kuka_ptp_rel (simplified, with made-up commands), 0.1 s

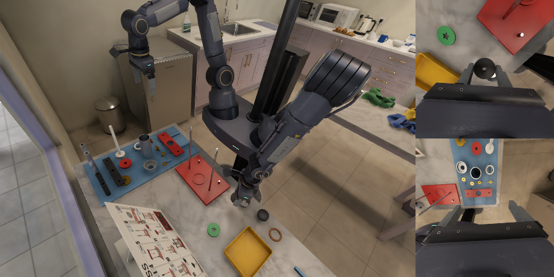R joints 15 7 14 99 -23 75 5, 402 -300 362, 0 0 -100, 0 -100 0, 110. L joints -2 38 -15 134 -55 5 -11, 325 213 82, 7 -10 -99, -83 -56 0, 50. Torso joints 590. Base. Camera 712 362 762, -53 -48 -70, -73 67 9

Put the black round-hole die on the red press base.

L: PTP_REL {A1 -7.04, A2 0.62, A3 -1.56, A4 1.12, A5 2.69, A6 -0.63, A7 4.26}
L: GRIP(46.0)
